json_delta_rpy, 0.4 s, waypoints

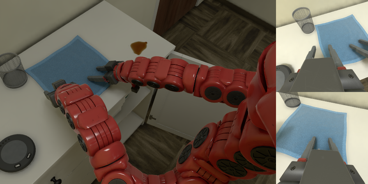R 544 453 817, 46 61 -64, 80 -60 0, 44. L 435 581 879, 61 36 -71, 51 -86 0, 44. Camera -32 446 1584, 53 -16 -83, -11 -99 12

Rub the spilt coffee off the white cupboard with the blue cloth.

{"right": {"position": {"x": -14.3, "y": -47.9, "z": -3.5}, "rotation": {"roll": -0.3, "pitch": 0.2, "yaw": 0.0}}, "left": {"position": {"x": 0.1, "y": 0.1, "z": -0.2}}}
